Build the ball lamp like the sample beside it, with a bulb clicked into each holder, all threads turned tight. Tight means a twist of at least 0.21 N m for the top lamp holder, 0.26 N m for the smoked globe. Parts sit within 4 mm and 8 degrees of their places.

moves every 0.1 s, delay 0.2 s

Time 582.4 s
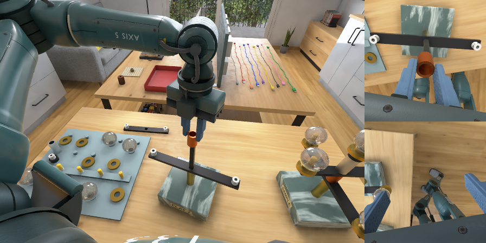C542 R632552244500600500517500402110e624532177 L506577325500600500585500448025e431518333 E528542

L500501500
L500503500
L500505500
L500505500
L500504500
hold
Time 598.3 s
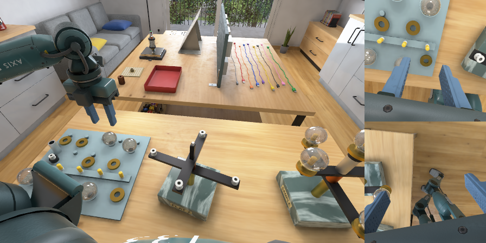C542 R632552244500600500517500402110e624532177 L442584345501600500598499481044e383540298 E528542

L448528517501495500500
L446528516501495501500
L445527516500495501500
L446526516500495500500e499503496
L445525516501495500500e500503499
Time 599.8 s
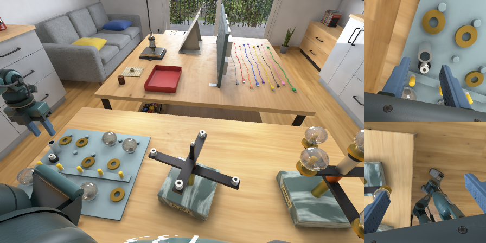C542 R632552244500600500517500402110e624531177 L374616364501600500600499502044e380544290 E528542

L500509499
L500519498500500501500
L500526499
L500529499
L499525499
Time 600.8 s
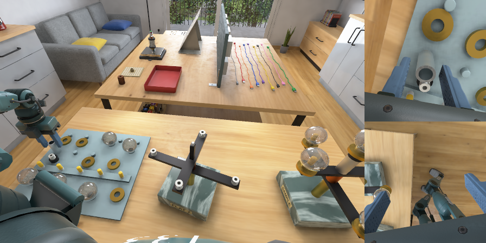C542 R632552244500600500517500402110e624531177 L374631364499600500600501502044e382542296 E528542

L500499500500499500478
hold
L500500500
hold
hold
hold
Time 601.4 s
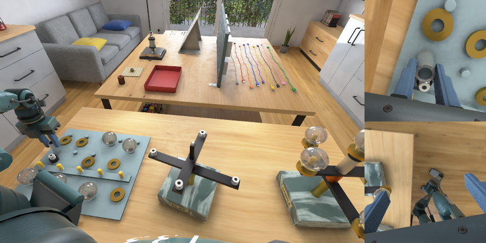C542 R632552244500600500517500402110e624531177 L374631364499600500600501503026e382542296 E528542

L501494500500500500494
L501483500
L510472497500499499500
L526465492500497499500
L539462488500496500500
L547464485500496500500
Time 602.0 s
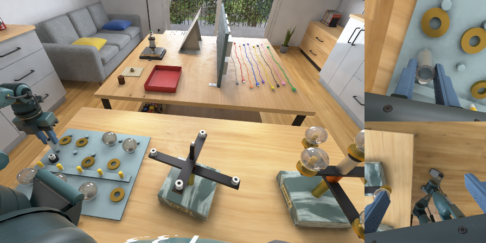C542 R632552244500600500517500402110e624531177 L376624363500600500600500504025e380543292 E528542

L552467483499495500500
L554470482499495500500
L556472481499495499500
L557474481499495499500
L558476481499495499500e503500510
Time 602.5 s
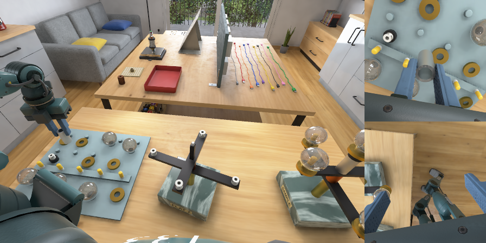C542 R632552244500600500517500402110e624531177 L401606355499600501599501512025e377543283 E528542

L559478480499495499500
L559479480499495500500
L559481480499495500500
L559482480499495499500
L558482480499495499500
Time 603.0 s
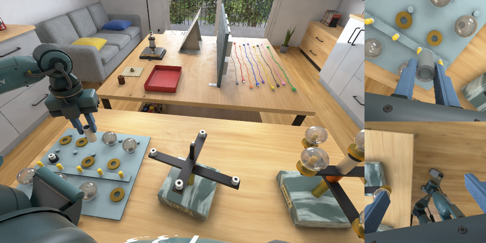C542 R632552244500600500517500402110e624531177 L432593345499600501598500521025e379542290 E528542

L559481480499495500500
L559481480499495500500e533480543
L558480481500495499500
L557479481500495499500
L556479481499495500500
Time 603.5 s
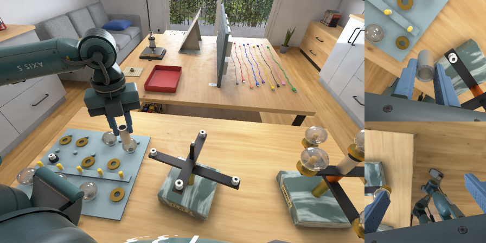C542 R632552244500600500518500402110e624531177 L463583334499600500595501530025e392534311 E528542

L555479483499495500500e552474531
L549481485500495499500
L539485488500496499500
L525490492
L511495497500499500500
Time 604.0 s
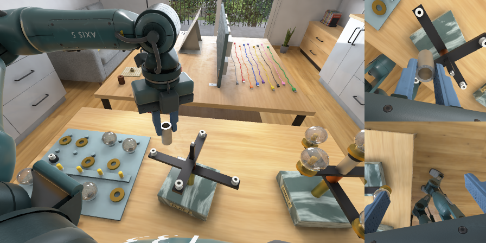C542 R632552244500600500517500402110e624531177 L493571324500600500592500539025e417521328 E528542

hold
hold
hold
hold
L511503504
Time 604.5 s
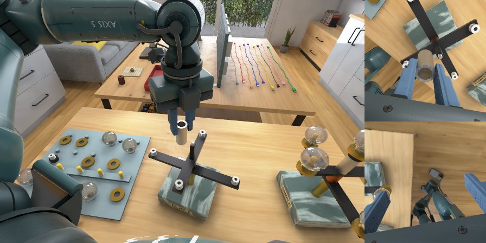C542 R632552244500600500518500402110e624531177 L500569322500600500591500541025e425519331 E528542

L521507507
L519513506
L510515504
L503510501
hold
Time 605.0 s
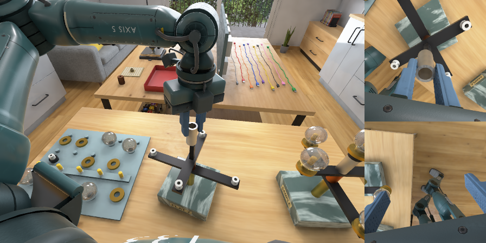C542 R632552244500600500517500402110e623531177 L506573324499600500591501541025e431519333 E528542

hold
L500500500
hold
L500502500
L501504500
L501505500
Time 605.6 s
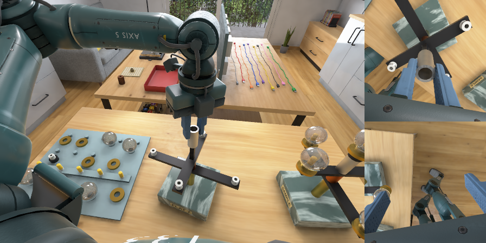C542 R632552244500600500517500402110e624531177 L507575324500600500591500541025e432521333 E528542

L500505500
hold
hold
hold
L500508500
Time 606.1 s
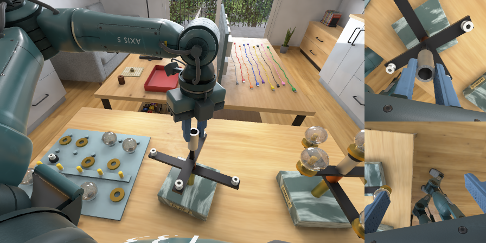C542 R632552244500600500517500402110e624531177 L507577324500600500591500541025e432522334 E528542

L500516500
L500521499
L500522499
L500519500e501504501
L500514500
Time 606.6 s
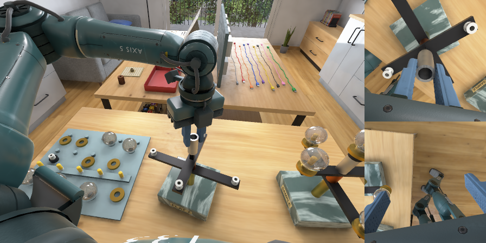C542 R632552244500600500517500402110e624531177 L507583324500600500591500541025e432524334 E528542

L500507500
hold
L499503499499500500500
hold
L499503499499500500517
L500501499
